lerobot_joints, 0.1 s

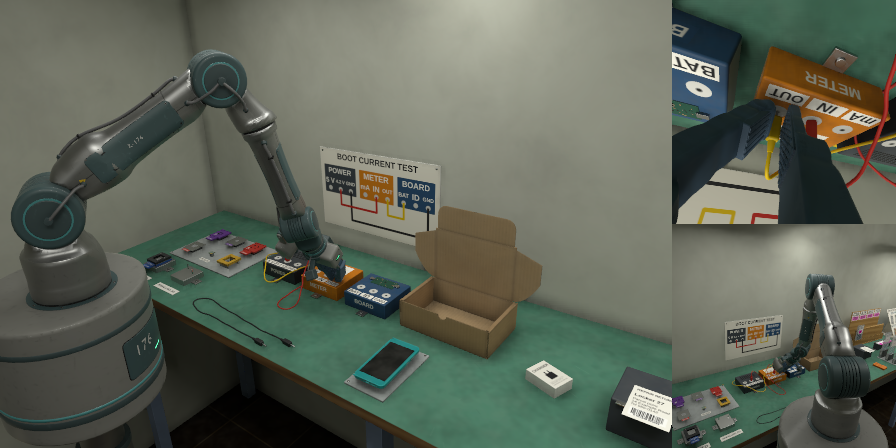R joints -29 53 110 118 25 -148, 520 372 921, 22 54 -82, -89 45 6, 10. Torso joints 334. Base. Camera 710 -890 1606, -13 91 -39, 99 11 -6
{"j1.pos": -28.7, "j2.pos": 53.1, "j3.pos": 110.1, "j4.pos": 118.2, "j5.pos": 24.5, "j6.pos": -148.2, "grip.pos": 11, "t1.pos": 334.4, "forward.pos": 0.0, "left.pos": 0.0, "turn_left.pos": 0.0}

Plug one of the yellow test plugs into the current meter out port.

{"j1.pos": -30.4, "j2.pos": 52.3, "j3.pos": 106.5, "j4.pos": 92.8, "j5.pos": 17.2, "j6.pos": -121.4, "grip.pos": 0, "t1.pos": 334.3, "forward.pos": 0.0, "left.pos": 0.0, "turn_left.pos": 0.0}
